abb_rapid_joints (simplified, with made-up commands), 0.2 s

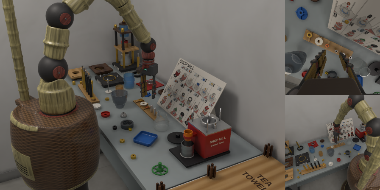R joints 10 15 35 97 -1 33 -17, 544 -93 118, -1 -1 -100, 14 -99 0, 49. Torso joints 260. Camera -686 -1222 907, 65 62 -43, 69 -73 -2
MoveAbsJ [10.1,15.2,34.7,96.7,-0.6,33.5,-17.5], v10, fine, tool0;
g_MoveTo 48.9;
Set_torso [260.3];

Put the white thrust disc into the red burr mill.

MoveAbsJ [5.6,18.6,35.0,94.0,0.5,32.2,-16.4], v300, fine, tool0;
